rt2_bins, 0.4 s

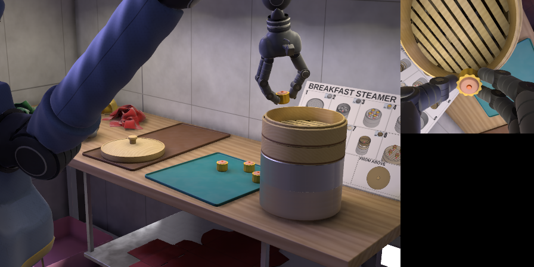R 482 -714 1122, 18 -6 -98, -49 86 -15, 27, tips 0 -25 176, 15 25 178, -15 25 178. Base. Camera -1017 -1061 1455, 89 35 -28, 37 -93 0

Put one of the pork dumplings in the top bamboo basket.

0 133 96 124 127 127 129 234 128 128 128 128 128 128 128 128 128 128 128 128
